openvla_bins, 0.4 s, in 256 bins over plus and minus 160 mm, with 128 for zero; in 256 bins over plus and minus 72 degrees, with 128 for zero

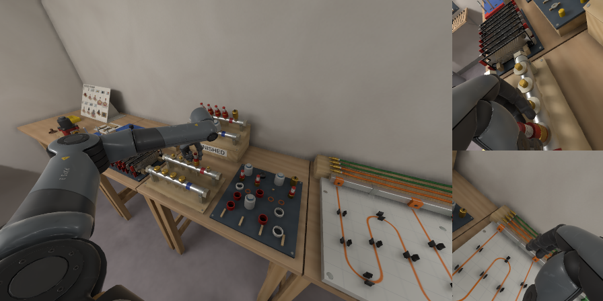R 470 83 184, 0 82 58, 38 -53 76, 96, tips 17 -13 122, 29 106 123, 6 107 125, -18 107 121. L -146 33 722, 20 82 53, 94 -1 -34, 27, tips 17 -25 124, 25 -69 125, 6 -69 125, -13 -40 67. Base. Head 22 36. Camera 578, 0 -81 -58

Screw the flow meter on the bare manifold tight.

128 128 128 128 128 128 255 128 128 128 128 128 128 128 128 128 128 128 128 128 128 127 128 87 100 72 128 128 128 128 128 128 128 128 128 128 128 128 128 128 128 128 128
